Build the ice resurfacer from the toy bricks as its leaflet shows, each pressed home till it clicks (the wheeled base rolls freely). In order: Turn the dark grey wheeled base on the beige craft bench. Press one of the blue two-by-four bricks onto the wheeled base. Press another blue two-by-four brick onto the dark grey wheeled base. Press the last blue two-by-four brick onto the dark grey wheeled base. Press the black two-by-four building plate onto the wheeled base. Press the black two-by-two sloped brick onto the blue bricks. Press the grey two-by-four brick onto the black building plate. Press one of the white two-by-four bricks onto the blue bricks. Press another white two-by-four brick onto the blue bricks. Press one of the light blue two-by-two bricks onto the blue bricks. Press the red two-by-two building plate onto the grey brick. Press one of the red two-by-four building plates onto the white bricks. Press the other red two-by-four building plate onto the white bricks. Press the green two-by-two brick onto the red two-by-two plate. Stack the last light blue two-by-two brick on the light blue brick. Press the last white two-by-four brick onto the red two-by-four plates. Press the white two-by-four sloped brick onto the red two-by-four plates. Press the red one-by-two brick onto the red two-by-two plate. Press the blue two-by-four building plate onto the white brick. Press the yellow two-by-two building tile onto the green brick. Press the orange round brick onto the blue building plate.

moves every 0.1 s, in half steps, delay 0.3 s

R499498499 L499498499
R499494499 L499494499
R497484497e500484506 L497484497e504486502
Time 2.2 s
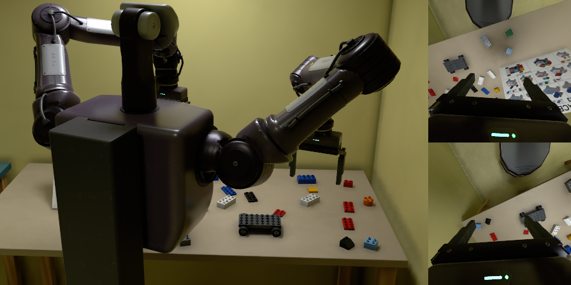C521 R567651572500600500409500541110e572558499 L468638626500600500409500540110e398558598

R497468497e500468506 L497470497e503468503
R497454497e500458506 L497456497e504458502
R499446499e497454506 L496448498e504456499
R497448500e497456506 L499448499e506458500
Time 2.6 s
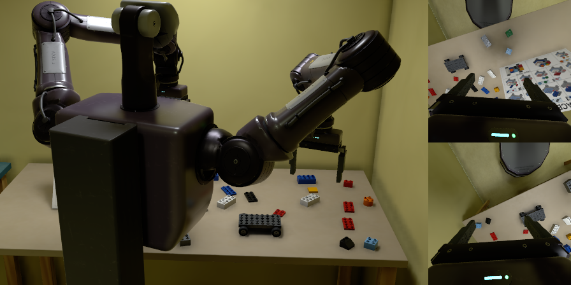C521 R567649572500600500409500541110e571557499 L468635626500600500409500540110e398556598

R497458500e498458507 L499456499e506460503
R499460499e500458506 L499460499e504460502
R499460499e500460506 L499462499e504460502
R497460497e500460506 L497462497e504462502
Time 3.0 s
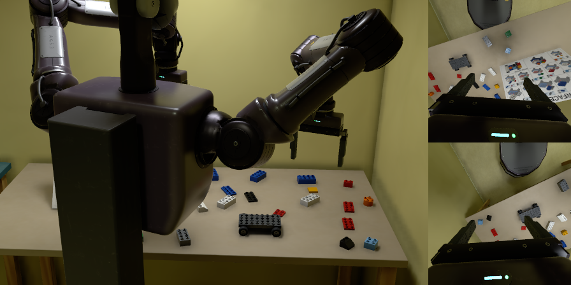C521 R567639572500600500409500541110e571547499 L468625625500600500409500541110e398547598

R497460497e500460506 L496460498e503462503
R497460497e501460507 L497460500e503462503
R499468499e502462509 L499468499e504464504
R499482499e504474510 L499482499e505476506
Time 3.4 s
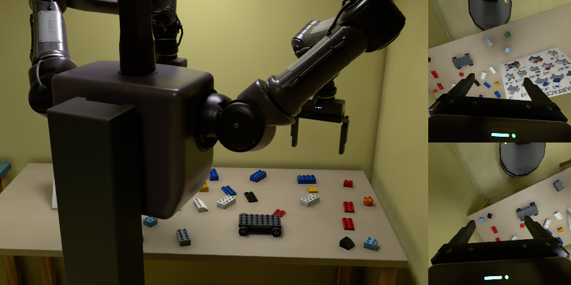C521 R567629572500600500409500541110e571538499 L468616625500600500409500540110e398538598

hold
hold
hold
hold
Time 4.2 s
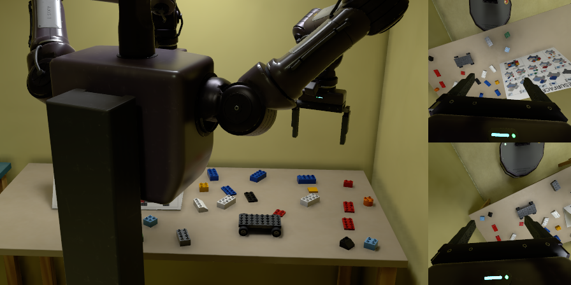C521 R567624572500600500409500541110e572531499 L468610626500600500409500540110e398530598

R516500488503502497500
R522502483503502497500
R531502477503502497500e499500482
R535504473503502497500e498500477
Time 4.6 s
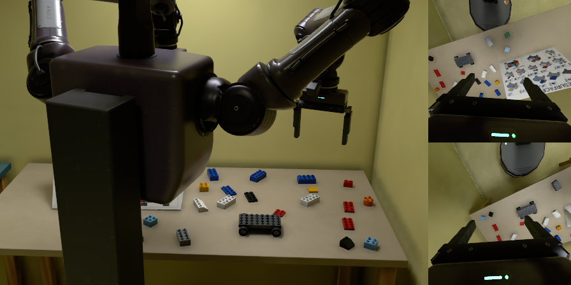C521 R569624571500600501409500541110e572531498 L468610626500600500409500540110e398530598

R538506468503500494500e501506472
R540510464503500494500e504512466
R539514459503500497500e504514463
R537518455503500497500e505518461
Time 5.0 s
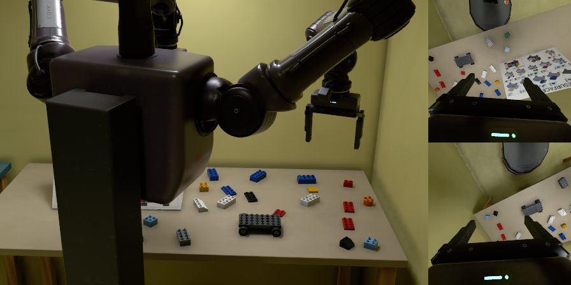C521 R576625566502600503409501542110e572532492 L468610626500600500409500540110e398530598

R535524452503500497500e508522458
R529530452503498500500
R521536451503494500500
R512544451503492500500e509540459 L496500498
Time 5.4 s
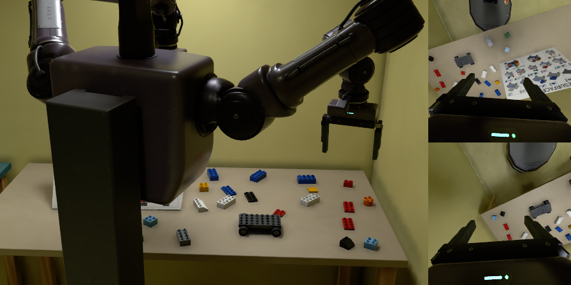C521 R585629557505600506409502542110e573536483 L468610626500600500409500540110e398530598

R502548455501490501500e512546462
R493554460501488504500e513550467
R483558467501484504500e514554471
R470562473501480504500e515560475
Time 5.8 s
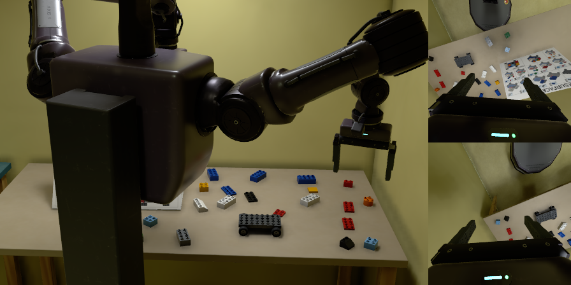C521 R590639547503600508407500537110e575543472 L468610625500600500409500540110e398530598

R460562480503476506500e515564484
R451562488503472506500e516564491
R445560493503470506500e517566501
R439556499501466504500e518564502
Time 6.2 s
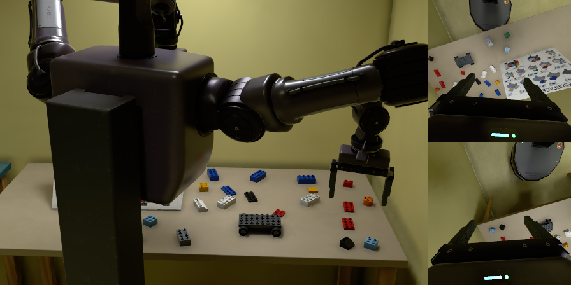C521 R585652540498599510403496524110e577555465 L468610625500600500409500540110e398530598

R435552503501464504500e519560515
R432548505501462504500e519554521
R432542505501458501500e520550525
R435536506503458500500e517544530
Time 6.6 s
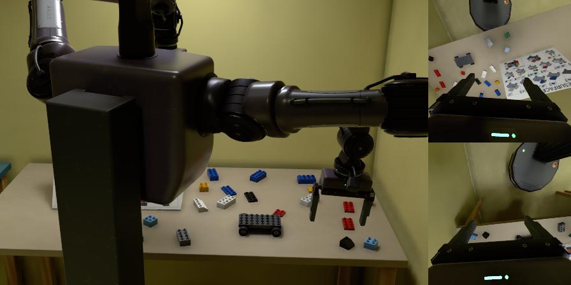C521 R573666540491599510400491500110e580568463 L468610625500600500409500540110e398530598

R437530506501456499500e518536535
R442528502500456497500
R449522501502458496500
R453518499502458496500e512520537 Le504500502
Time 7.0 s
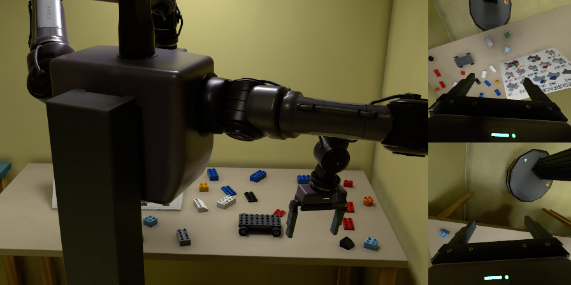C521 R561674541487599508404490472110e584579468 L468610626500600500409500540110e398530598

R461516495500460494500e515512540
R466514496500456492500e514510544
R473512492500460492500e511504539
R479510489499466493500e508500536
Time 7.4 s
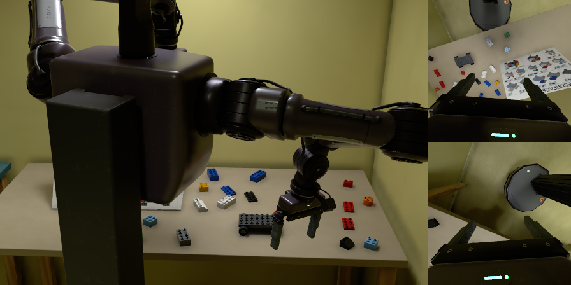C521 R549680542488599505420493441110e587585475 L468610626500600500409500540110e398530598

R486506491500470492500e506498533
R489504491499474493500e507500526
R493502493499478493500e505500526
R496502493499480493500e506498522
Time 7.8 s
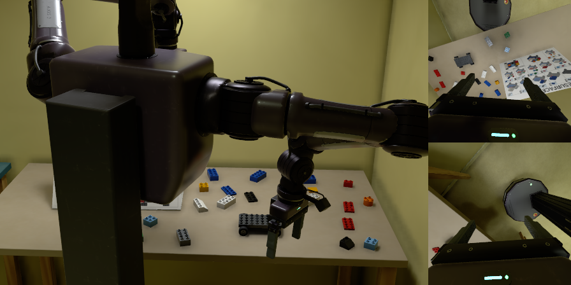C521 R544683540493600502438497421110e589585484 L468610626500600500409500540110e398530598

R496502493499484496500e502496520
R497500494499488496500e504496516
R499500496500492497500
hold
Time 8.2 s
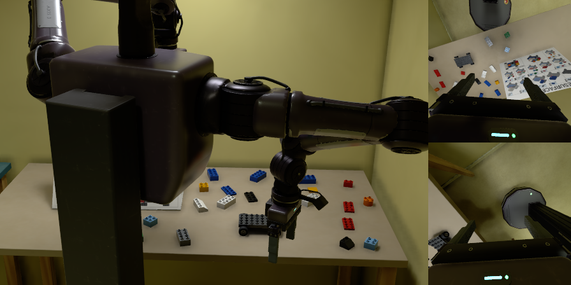C521 R543684539498600500455499411110e590585488 L468610626500600500409500540110e398530598

hold
hold
R499498499
hold
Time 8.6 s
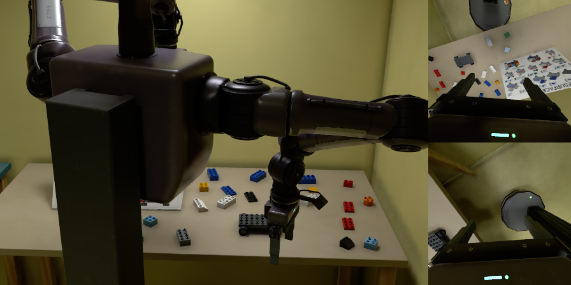C521 R543684538500600500460500409110e590585490 L468610626500600500409500540110e398530598

R497496497
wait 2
R476508503500494500472
R450516508500488500500e503506581
R429524514499484499500e500518616
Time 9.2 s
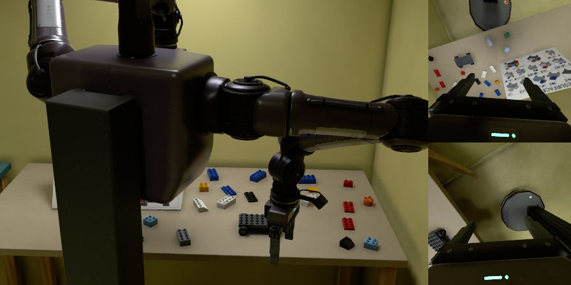C521 R543684538500600500459500409110e590585489 L468610626500600500409500540110e398530598

R417526519500480497500e487532631
R410530517500478500500e471538632
R410532514500478500500e458544626
R410530514500478500500e444548616
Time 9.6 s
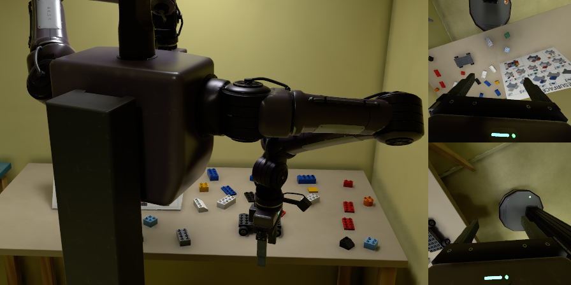C521 R531688540500600500469500405088e590587504 L468610626500600500409500540110e398530598

R413528515501480501500e437542601
R430522512501484501500e446534571
R450516508500488500500e457526548
R473508503
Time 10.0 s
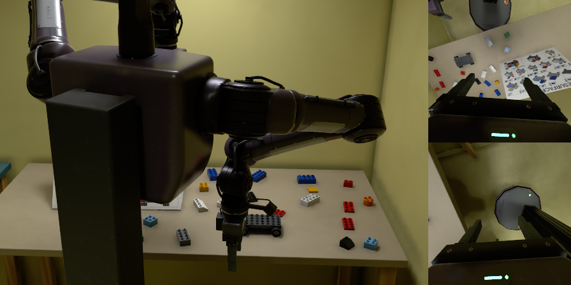C521 R512695544501600500485500401082e581597533 L468610626500600500409500540110e398530598

R492502500501498501500
hold
hold
hold
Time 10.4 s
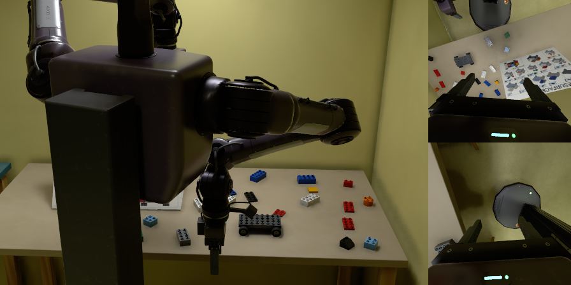C521 R502698546501600500492500400082e571603545 L467610626500600500409500540110e398530598

hold
hold
R501500499
hold
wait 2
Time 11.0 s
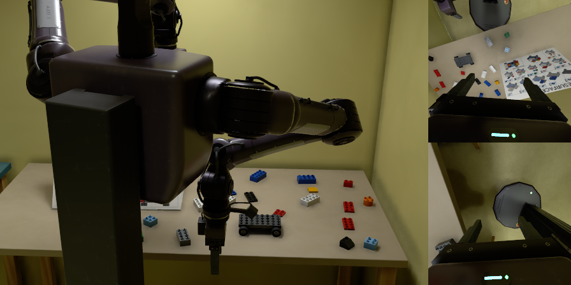C521 R503698546500600500492500400082e572603544 L468610626500600500409500540110e398530598

B502500500
B506500500
B513499500
B520499500
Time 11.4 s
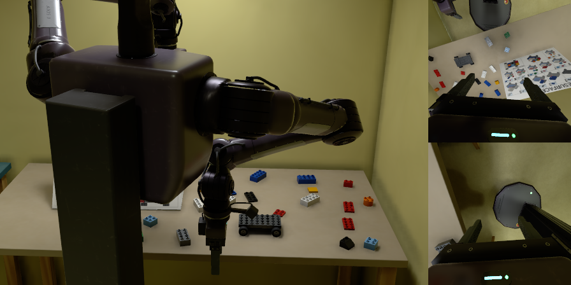C521 R503698546500600500492500400082e572603544 L468610626500600500409500540110e398530598

B527499501
B533499501
B538498501
B541498501
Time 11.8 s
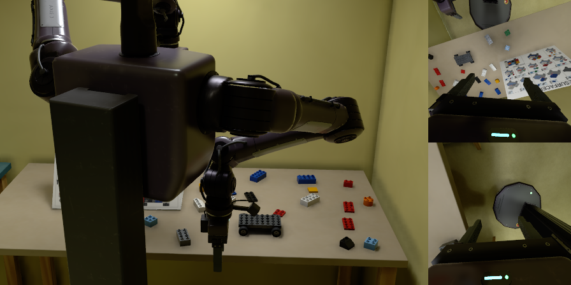C521 R504698549500600500492500400082e574602549 L469610628500600500409500540110e400530603

B544498501
B547498501
B549498501
B549498501
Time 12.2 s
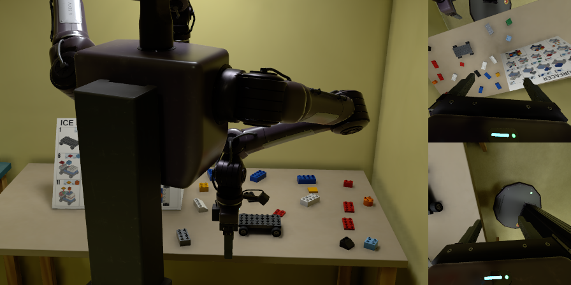C521 R512698566500600500493500400082e581602564 L477610645500600500408500540110e407530617

B548498501
B547498501
B544499501
B541499500
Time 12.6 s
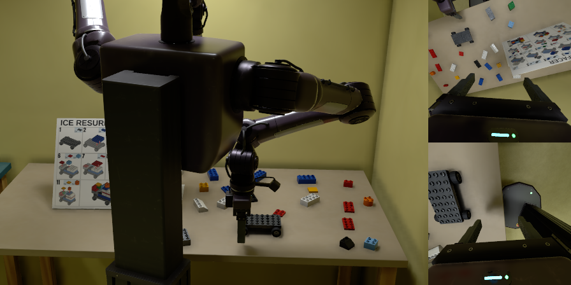C521 R522698585500600500493500400082e591603583 L486610664500600500408500540110e416530636

B537498500
B532498501
B525499501
B519499500
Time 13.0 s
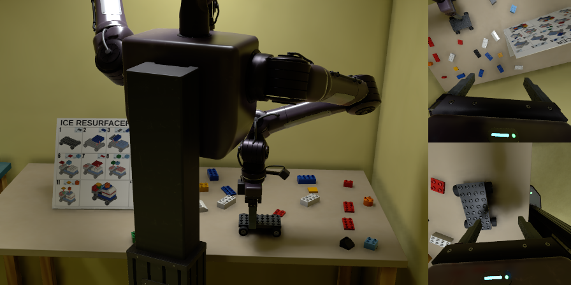C521 R530698603500600500493500400082e599603602 L494610682500600500408500540110e424530654

B513500500
B506500500
hold
hold
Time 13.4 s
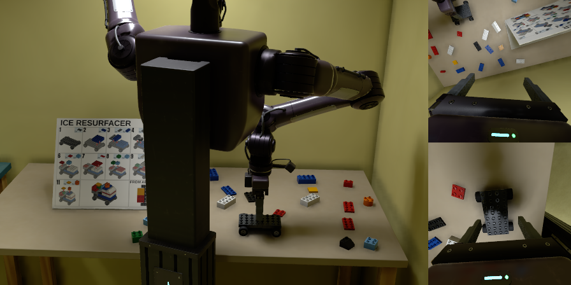C521 R536698614500600500493500400082e604603612 L500610693500600500408500540110e429530665

hold
hold
hold
hold
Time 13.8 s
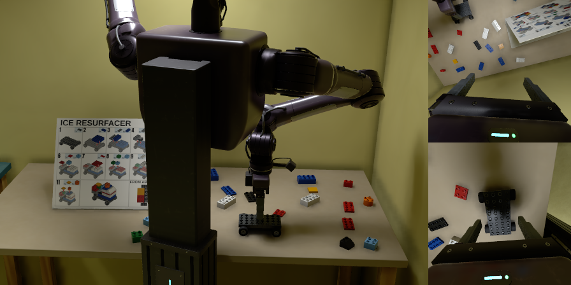C521 R536698615500600500493500400082e605603614 L500610694500600500408500540110e430530666

hold
hold
R501522499
R503544500
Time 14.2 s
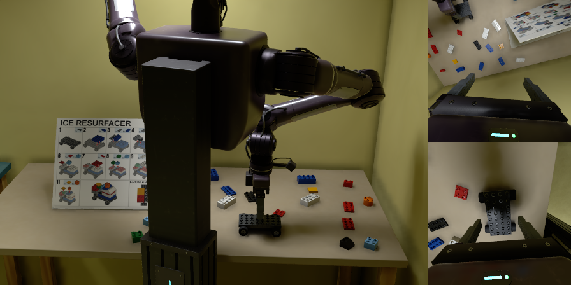C521 R536698615500600500493500400082e605603614 L500610695500600500408500540110e430530666

R501550499
R500544500
R499528499
hold
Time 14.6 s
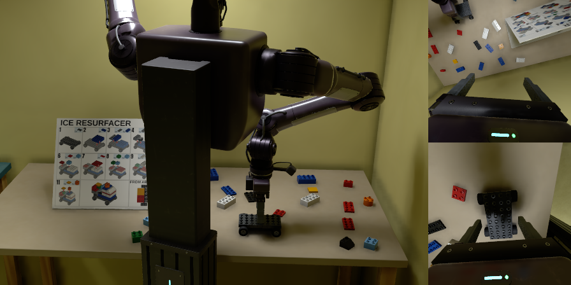C521 R536703615500600500493500400082e605605613 L500610694500600500408500540110e430530666

hold
R499498499500500500468
hold
hold
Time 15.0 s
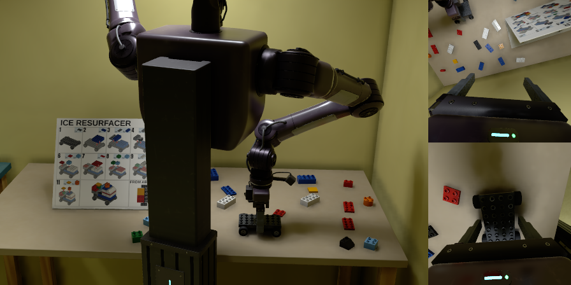C521 R536710616500600500493500400082e604608612 L500610694500600500408500540110e430530666

hold
hold
hold
hold
hold
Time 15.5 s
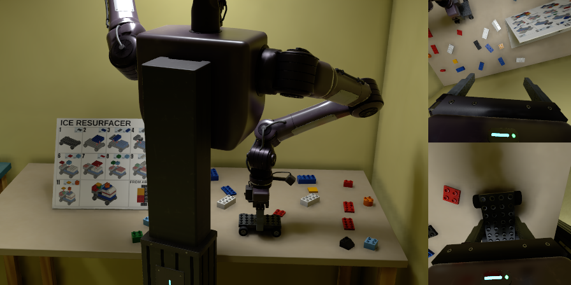C521 R536710616500600500493500400063e604608612 L500610694500600500408500540110e430530666

R500482503500492500500 L511524501500514500460
R497466508500480500500 L524552505500530500460
R493474520500456500500 L535578509500544500460
R490488528500430500500e481472536 L542596510500554500500e555528531
R489496532500420500500e477470540 L546602509501558499465e558544539
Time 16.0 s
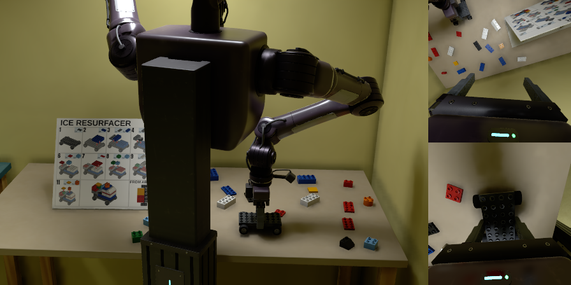C521 R536707616500600500498500400063e604607612 L502614695500600500411500546110e431531667

R489496535500418500500e477472534 L546602509501560499500e559554541
R489496535501418501500e476472530 L546602509501560499500
R487498533501418501500 L546602509501560499500e564562531
R489498535500418500500 L548602511501560499500e561576531
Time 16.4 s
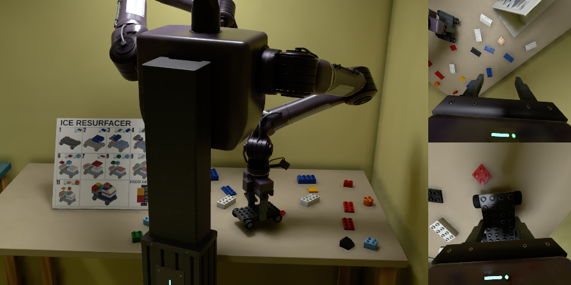C521 R534705623500600500548500412063e601602619 L511635697499600500437500578070e442538674

R490498534500420500500 L548604511501560499500e563580524
R492504527501438501500 L548602511500560497500e562584517
R494512517501458501500 L548602511500560497500e563590510
R497514506501478499500 L548602511501560499500e564594501
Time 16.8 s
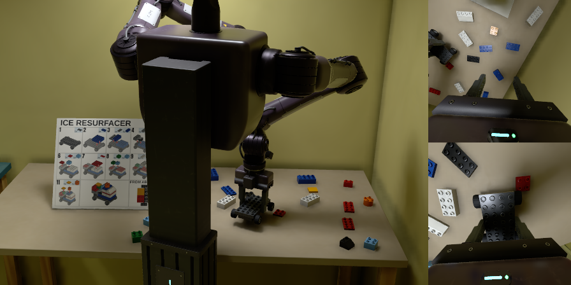C521 R532705631500600500591500458063e595596626 L522658700499600500479500598062e456551681

R497514500 L546602509501560499500e564594493
R497514497 L546600509501558499500e567596482
R500512497 L545596511501556499500e567600469
R500506497 L535578509501546499500e557588467
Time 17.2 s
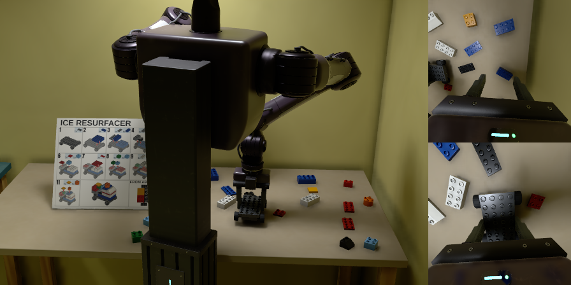C521 R531707635500600500599500484063e591594629 L533682703500600499525501597062e469570684

L524554505501532499500e544566468
L510526502501518499500
L501506499
hold
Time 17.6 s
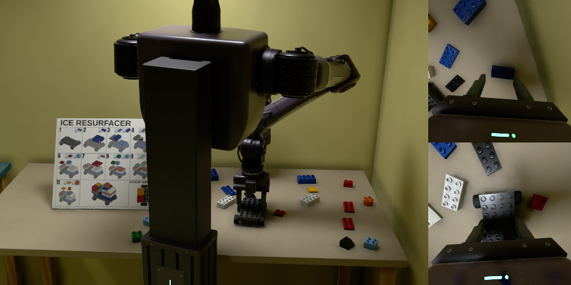C521 R531709635500600500599500484063e590596630 L541701705500600499559501581062e482590678

hold
hold
hold
L497496497
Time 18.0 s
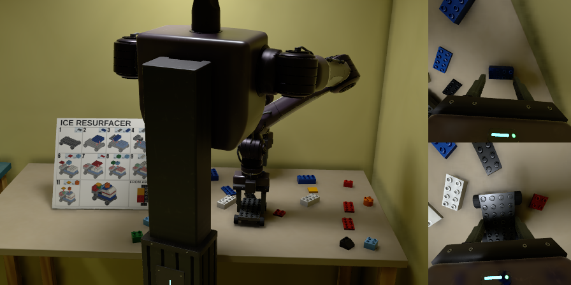C521 R531709634500600500599500484063e590596630 L542703705500600499563500577062e485594676

L496494496
L494496497
hold
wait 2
L500512500501496501500
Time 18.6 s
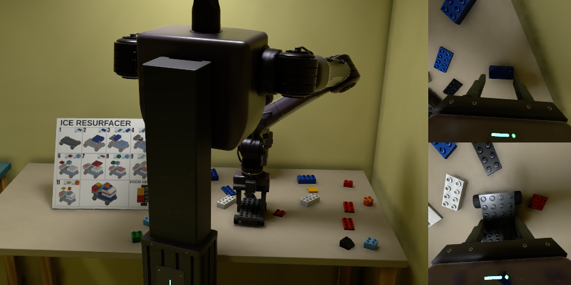C521 R531709634500600500599500484063e590596630 L542703705500600500563500578062e484593676

L501526504501492501500e520540474
L499528501
L497522500
L499510499
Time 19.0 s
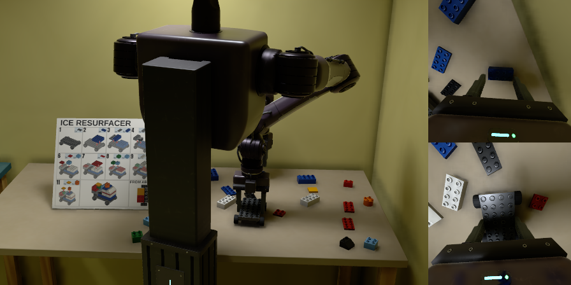C521 R531709634500600500599500484063e590596630 L542704706500600500562500578062e485595675

L497502497
hold
L496500496500500500482
hold
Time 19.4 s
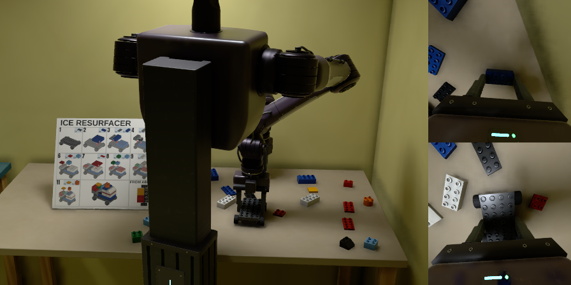C521 R531709634500600500599500484063e590596630 L543709706500600500560500580062e488600672

hold
hold
hold
hold
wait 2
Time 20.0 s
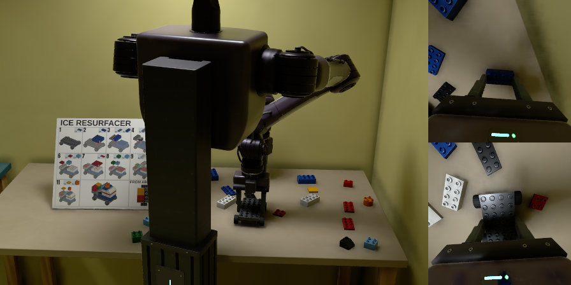C521 R531709634500600500599500484063e590596630 L543709706500600500560500580057e488600672

R499498499500500500510
R499498499500500500504
hold
hold
R499500499500500500505
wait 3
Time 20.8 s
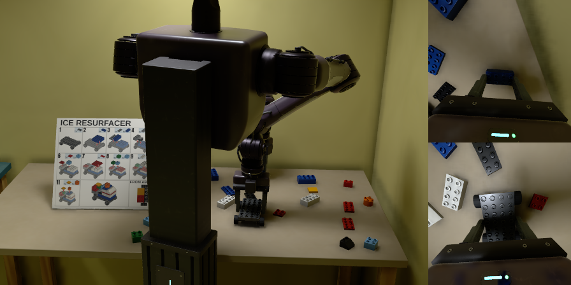C521 R531709634500600500599500484070e590596630 L543709706500600500560500580057e488600672

hold
hold
R500484500
R500458500
R512454513500498500483
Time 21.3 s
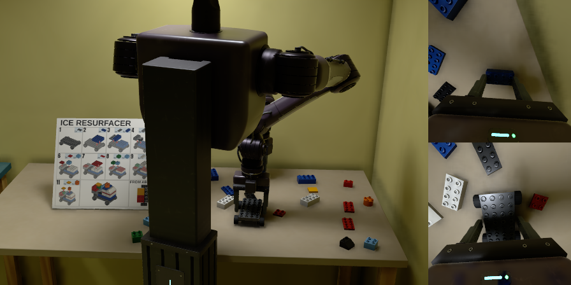C521 R531709634500600500599500484078e590596629 L543709706500600500560500580057e488600672

R536468543500496500500
R554486565500494500500
R562496574500492500500
R563500575500492500500e519490485
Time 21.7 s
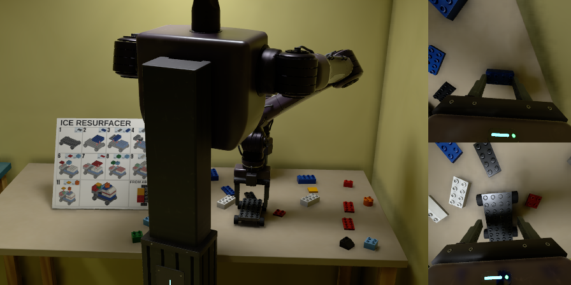C521 R532703636500600500599500484078e593591629 L543709706500600500560500580057e488600672

R565502577500494500500e515504487
R565502577500494500500e510504491
R566502575500492500500
R565502577501492499500 L496490493500498500500
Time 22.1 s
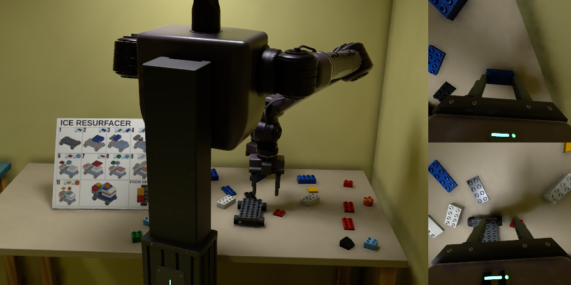C521 R545701651499600500599501490061e598586625 L543709706500600500560500580057e488600672

R565502577501494499500 L494470481500496500500
R562502576500494500500 L491462457500490500500
R562502576500492500500 L488472424500484500500
R563500575501492499500 L487482403500480500500
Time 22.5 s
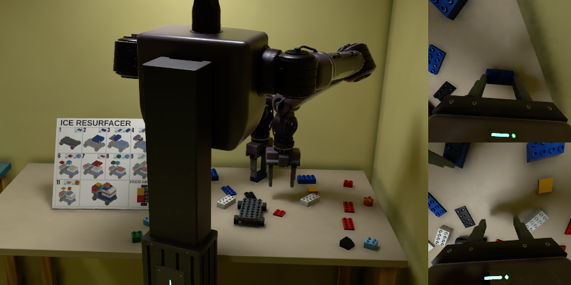C521 R558702666499600500600501494061e599586625 L543709706500600500560500580057e487600673

R563500575501494499500 L488482398500478500500
R558502566501494499500e451538529 L489484396500478500500
R546500553501494499500e451544523 L489486396499480501500e491504502
R528500531e458534517 L488486398497478500500e497506503
